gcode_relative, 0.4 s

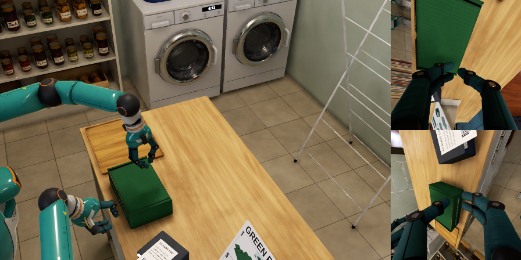R 415 -179 1015, 58 15 -80, -78 -17 -60, 22, tips 0 -20 145, 12 19 147, -12 19 147. L 590 -17 1044, 14 -11 -98, 96 26 11, 6, tips 0 12 145, 12 -11 146, -12 -11 146. Base. Camera 334 -995 2044, 31 69 -65, 91 -40 0

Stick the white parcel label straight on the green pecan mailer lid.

T1 G91 G1 X-0.6 Y-23.3 Z0.0 A0.3 B-1.7 C1.3 S22.1
T2 G91 G1 X1.2 Y-15.7 Z0.0 A3.6 B-0.9 C-5.0 S9.5
